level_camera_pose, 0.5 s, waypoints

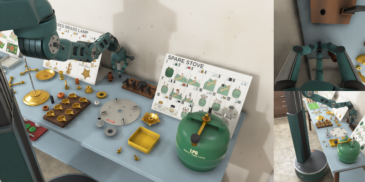R -103 880 1346, 0 100 0, -86 0 -51, 11, tips 0 -14 152, 12 7 152, -12 7 152. Base. Camera 928, 0 61 80, 100 0 0
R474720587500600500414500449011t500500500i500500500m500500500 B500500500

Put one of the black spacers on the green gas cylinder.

R497691552500600501402501478000t500506497i493496496m508495496
